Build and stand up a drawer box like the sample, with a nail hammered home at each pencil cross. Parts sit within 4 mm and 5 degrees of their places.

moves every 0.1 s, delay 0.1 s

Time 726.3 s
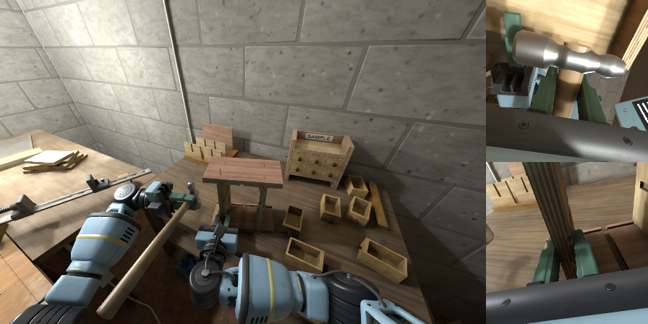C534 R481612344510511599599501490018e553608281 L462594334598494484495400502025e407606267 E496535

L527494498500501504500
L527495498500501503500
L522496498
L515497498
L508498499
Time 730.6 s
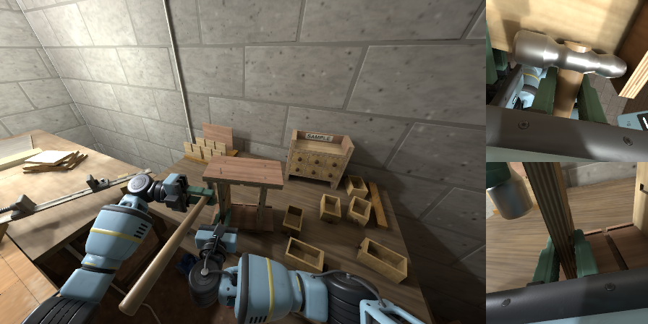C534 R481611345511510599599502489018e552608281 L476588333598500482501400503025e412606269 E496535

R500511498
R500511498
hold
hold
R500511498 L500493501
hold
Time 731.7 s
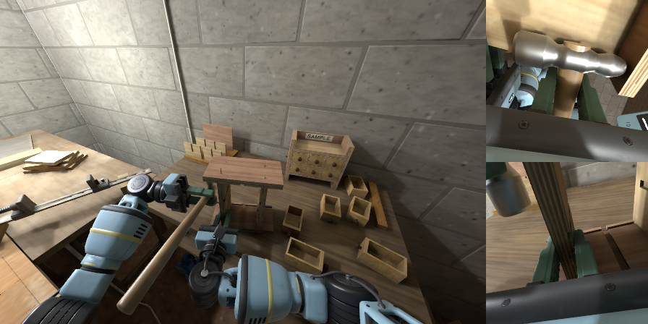C534 R481612345511509599599503489018e552608281 L476588333598501482501400503025e412606269 E496535

hold
hold
R501511499
R501511500499499499500
R501511501
R501510502
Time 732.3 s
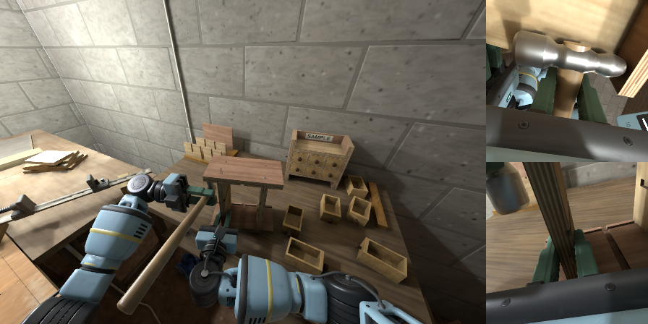C534 R481612345511508599599503489018e552608281 L476588333598501482501400503025e412606269 E496535

R501510502499499498500
R501511502
hold
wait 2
R501509498 L500495500
R501508497497499499500 L500497500
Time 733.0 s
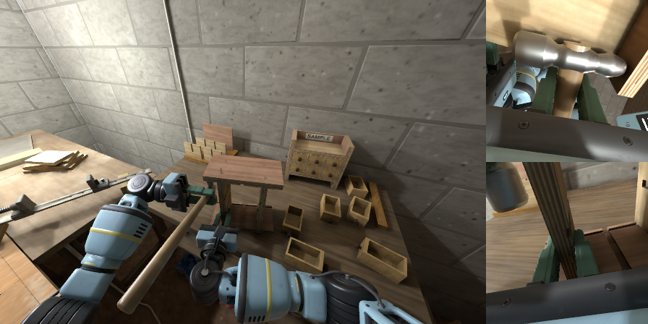C534 R481613346511507599599503489018e552608281 L476587333598500482501400503025e412606269 E496535

R500507497497499499500 L500499501
R500506497497499499500 L500500501
R500504496497499499500 L500501500
R501503496 L500502500
R500501497498499500500 L500502500
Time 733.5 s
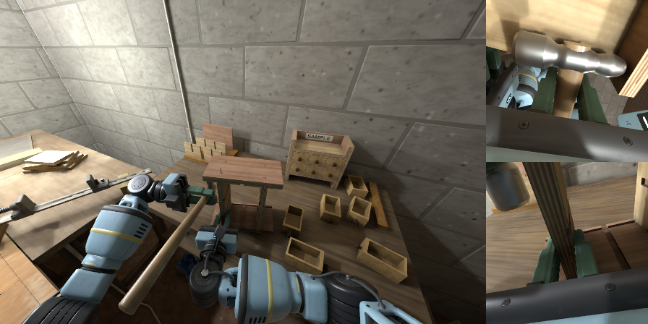C534 R481613345510510599599502489018e552608281 L476588333598499482500400501025e412606269 E496535

R500500497 L500503500
hold
hold
hold
hold
hold
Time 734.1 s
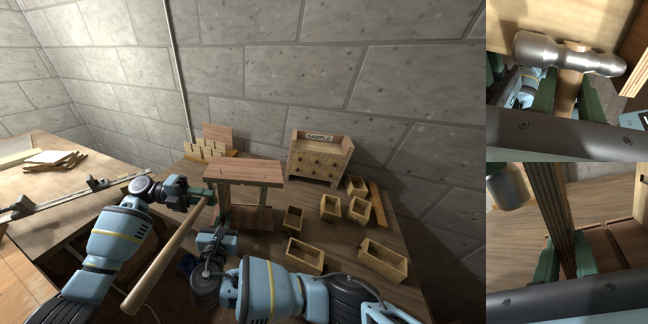C534 R481613344510512599599502490018e553608280 L476589333598499482500400501025e412606269 E496535

L500500499
L500500498
hold
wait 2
R500499499500500500512 L500500500500500502500
L500500500500500503500
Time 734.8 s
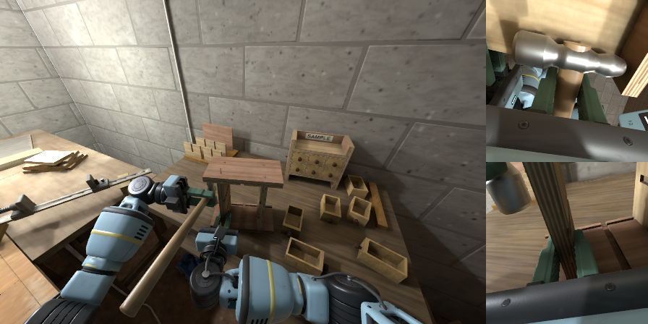C534 R481613344510512599599502490018e553608280 L476589333598500482501400501025e412606269 E496535

L499500500500500504500
L499500500500500504500
hold
hold
hold
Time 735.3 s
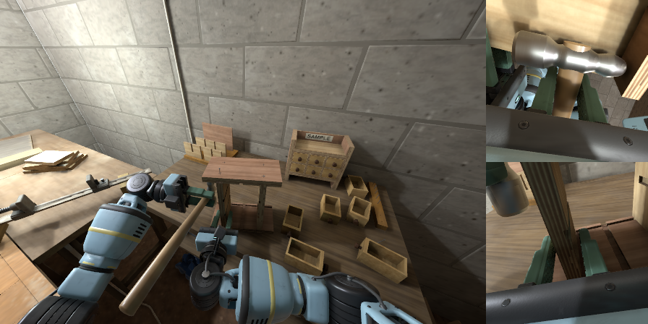C534 R481613344510512599599502490030e553608281 L475590333598505482506400501025e411605269 E496535

hold
hold
hold
L500498500
hold
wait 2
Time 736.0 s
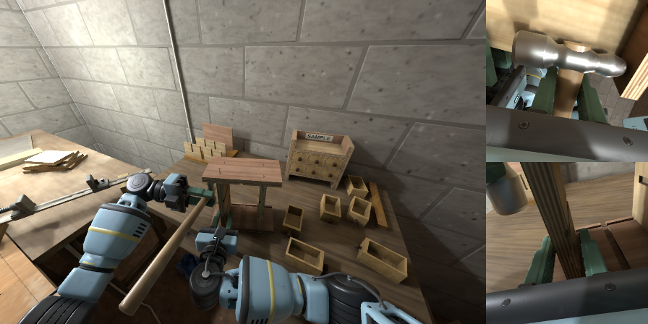C534 R481613344510512599599502490030e553608281 L475589333598505482506400501025e411605269 E496535

R500496500501500502500
R500492500503501505500
R500488500504501509500
R499486500505500512500
R500486500506500512500
R500488499505501510500
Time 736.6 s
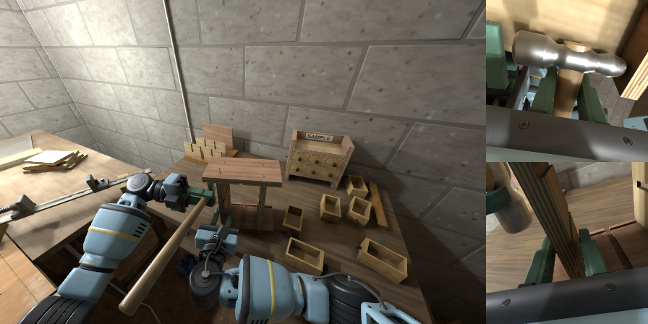C534 R481607344509506599598519490030e553609280 L475589333598505482506400501025e411605270 E496535

R500490499504501508500
R499492500503500506500
R500496500
hold
hold
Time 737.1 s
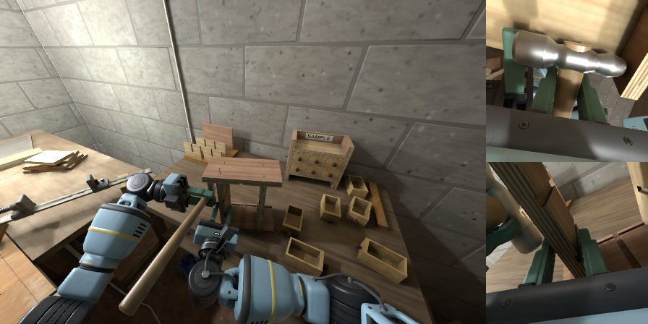C534 R481604344509503600595528491030e553609280 L475589333598505482506400501025e411605269 E496535

hold
R499500500500500500491
hold
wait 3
R500501500
R500502500
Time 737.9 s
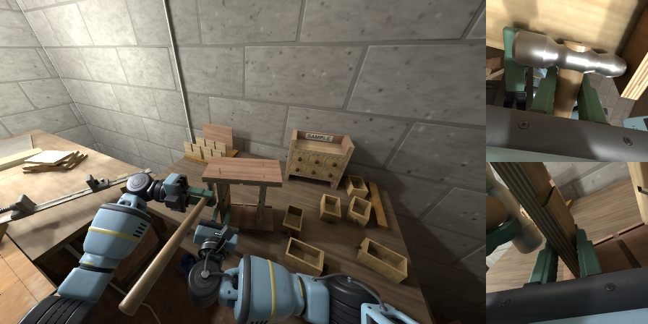C534 R481604344509502600596528491022e552609280 L475589333598505482506400501025e411605270 E496535

R500503500
R500504500
R500504500
R500504499
hold
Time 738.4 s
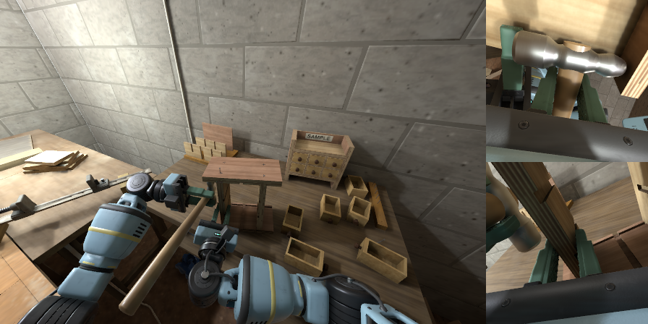C534 R481605344509502600596528491021e552609280 L475589333598505482506400501025e411605270 E496535

R500504499
R500504499499500500497
R500504499499500500496
R500504499499500500509
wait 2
Re499505495
Re496513484
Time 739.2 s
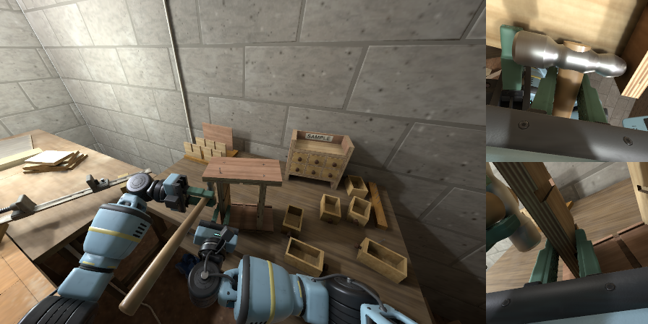C534 R481604344510501600596528491021e552610279 L475589333598505482506400501025e411605270 E496535

R499504499e494519475
Re491521470
Re489520469
Re488518468
R499503499e486516467
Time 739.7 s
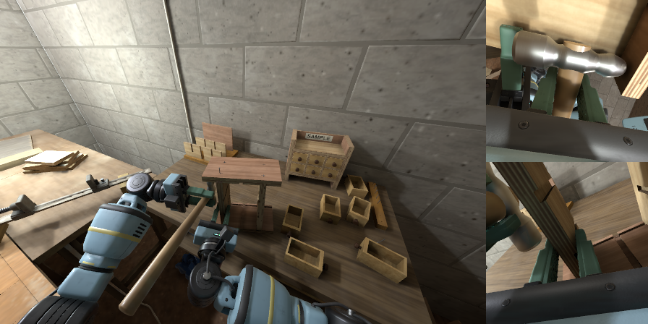C534 R481605344510501600596527491021e547619265 L475589333598505482506400501025e411605270 E496535

Re484513467
Re487509474
hold
hold
R499504499 L500498500
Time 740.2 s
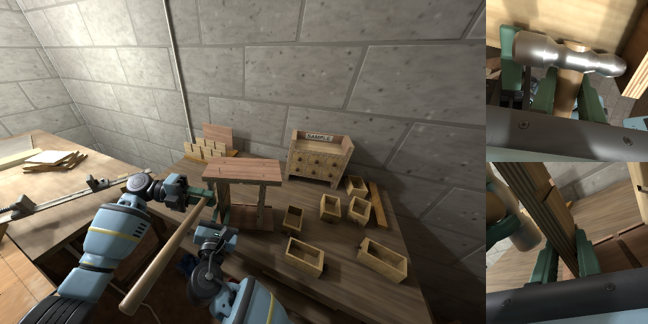C534 R481605344510501600596527490021e542623255 L475589333598505482506400501025e411605270 E496535

R499505498 L500497500
R499507498 L500495500
R499508499 L500494500
R499509499 L500493500
R499510499 L500492501
R499511499 L500491501
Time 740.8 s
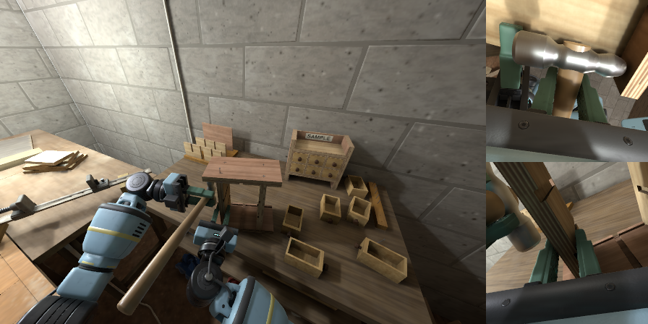C534 R481605344510500599596528490021e542623256 L475589333598506482507400503025e410605270 E496535

R500512498 L499490501
R500513498 L499490501
hold
hold
L500490502
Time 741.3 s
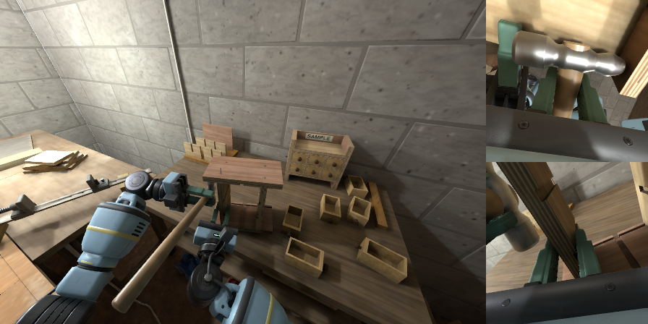C534 R481605344510499599596528491021e543623256 L475588333598507482508400503025e410605270 E496535

R500515498 L500489501
L500489501
R499516498 L500488501
R499517498
hold
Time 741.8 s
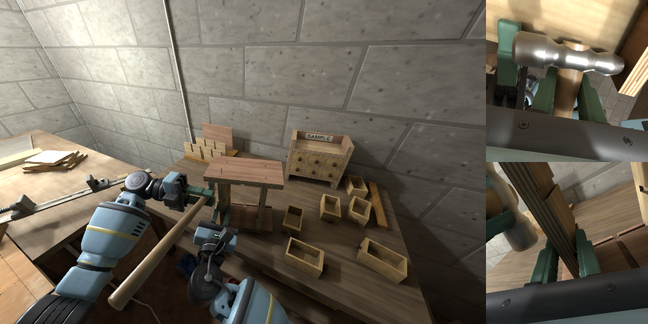C534 R481605344510498599596528491021e543623256 L475588333598507482508400504025e410604270 E496535

L500497501502500499500
hold
hold
hold
L500501501
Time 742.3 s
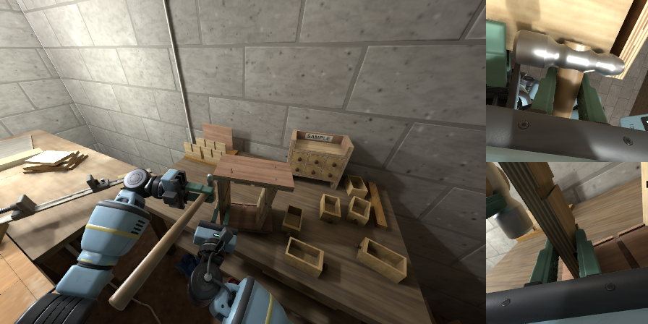C534 R481605344510498599596527491021e542623256 L475585333598505482506400500025e410604271 E496535

hold
R500515498 L497500501
R500514498 L490500501
R500512498 L484495502
R499510498 L480485502
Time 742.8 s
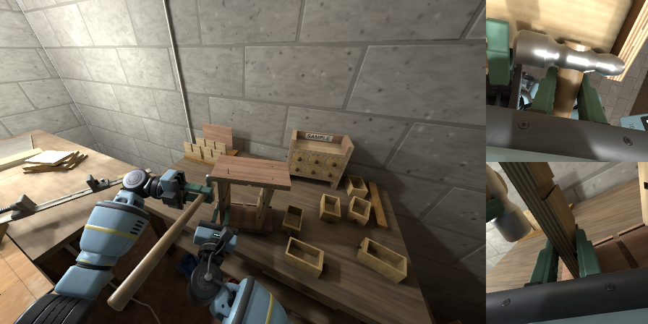C534 R481605344510499599596528491021e542623256 L472586333598506482506400501025e409604270 E496535

R499508498 L482472502500501500500
R499505497 L488461501500502501500
R500504497 L496454500500503501500e495477517
R500502498 L504451499501505501500e499474520
R499501498 L509452498501506502500e504472522
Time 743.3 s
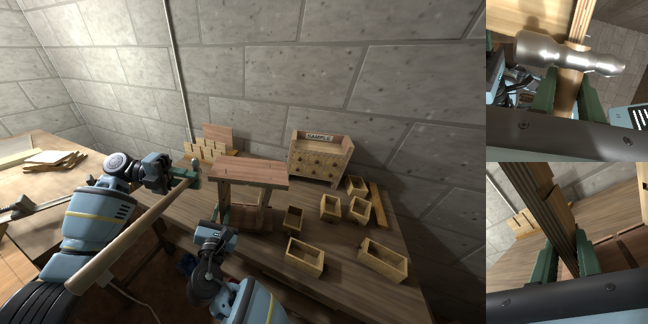C534 R481605344510501600596527490021e542623255 L466567334598507479507400500025e406593277 E496535

R499500499 L511453499501505502500e508470522
L515457499501504502500
L524468497500504501500
R500500499 L531482497
L531493498500501500500
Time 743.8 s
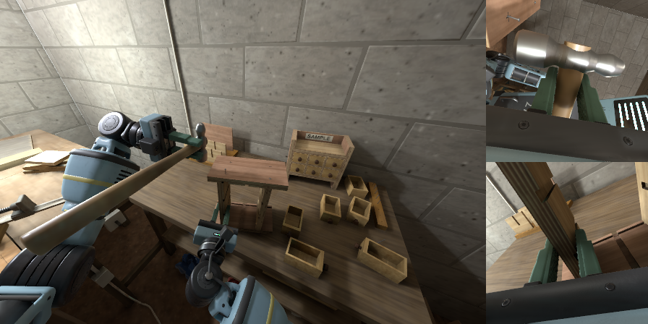C534 R481605344510502599596528490021e542623255 L476546333595510470510401499025e413582287 E496535

L527500498
L521502498
L513501499
L506500499
hold
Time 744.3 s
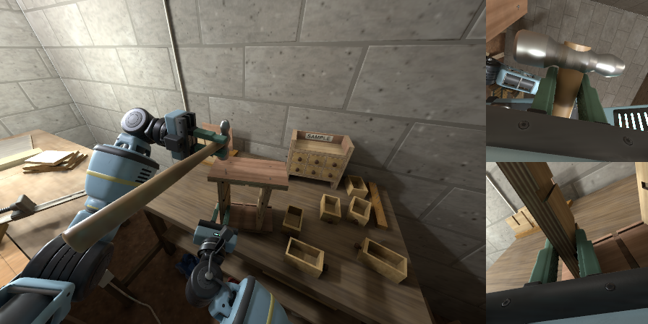C534 R481605344510502599596528490021e542623255 L487546333595511470510401498025e418583288 E496535

hold
R500499499500500500512
R501499499
hold
hold
hold
